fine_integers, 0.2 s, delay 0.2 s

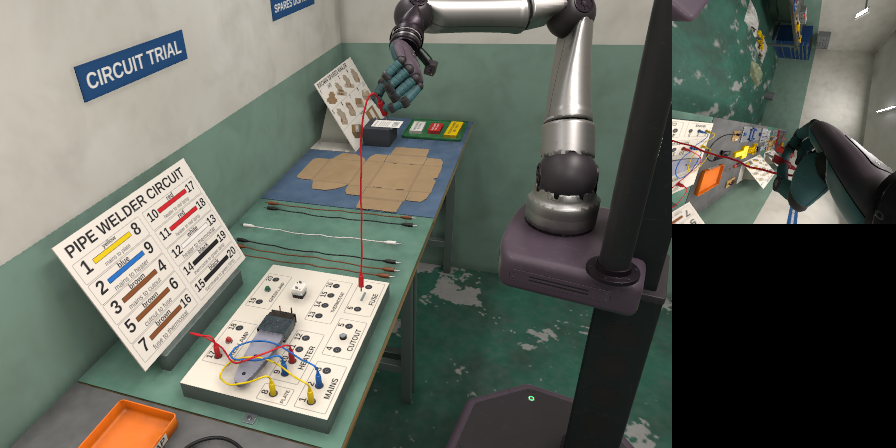R 372 220 1274, 41 71 -57, -86 50 0, 0, tips 18 35 107, 19 55 108, 7 45 63, -10 43 56, -22 42 51. Base. Camera -59 1083 1591, 46 -73 -50, -86 -50 -7
37202,21987,127372,-11164,19458,5833,0,1805,3511,10661,1866,5483,10830,658,4517,6309,-977,4299,5641,-2194,4177,5139,0,0,0

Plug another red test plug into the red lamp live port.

36773,23557,127414,-11138,19419,5857,0,1814,3716,10539,1961,5192,10632,659,4389,6628,-977,4199,5841,-2094,4077,5340,4,-12,0
